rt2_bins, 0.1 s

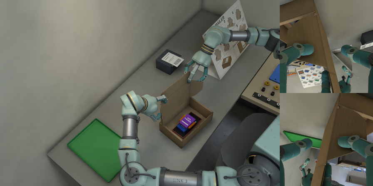R 540 -116 206, 1 64 -77, -97 18 14, 57, tips 0 -37 145, 33 13 145, -32 20 145. L 542 112 205, 2 -64 -77, 97 18 -13, 58, tips 0 38 146, 32 -15 146, -32 -19 146. Base. Camera 19 625 1208, 50 -39 -77, -69 -72 -8

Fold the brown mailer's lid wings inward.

0 126 131 128 134 126 128 221 128 122 130 137 132 131 120 133 131 126 125 128 121 125 128 220 128 134 130 136 123 131 120 123 131 128 128 128
